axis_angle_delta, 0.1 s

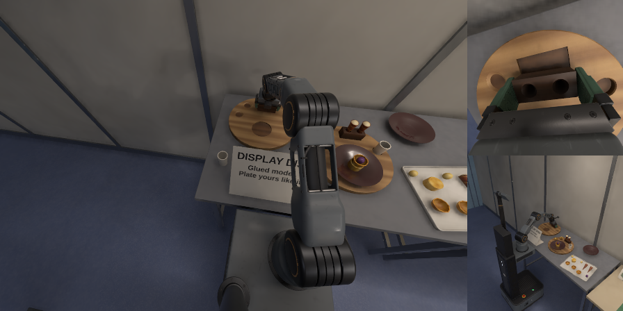R 699 122 53, 39 -2 -92, -6 -100 0, 94. Base. Head 9 57. Camera 9 178 643, 53 9 -84, 16 -99 0

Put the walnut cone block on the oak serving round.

position: 0.0 0.0 0.0; gripper: 8.3
base: 0.0 0.0 0.0
